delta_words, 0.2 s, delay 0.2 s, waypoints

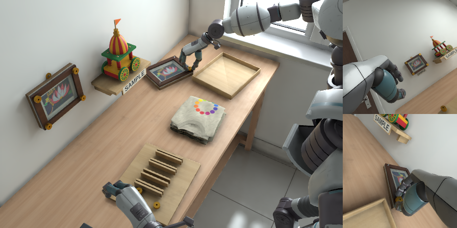R 86 1060 1420, -6 100 0, -100 -6 3, 14, tips 22 40 153, 33 74 154, 8 74 154. L -171 865 517, -56 64 53, 46 77 -44, 24, tips 21 -35 153, 30 -80 155, 6 -80 155. Base. Camera 1112, -1 71 71, 100 1 0

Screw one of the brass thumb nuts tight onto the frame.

R down 1 away 1 cw 5 tipright 1 close 14t502520493i498491497m500489495 L away 1 close 1t500500500m500500500 B500500500
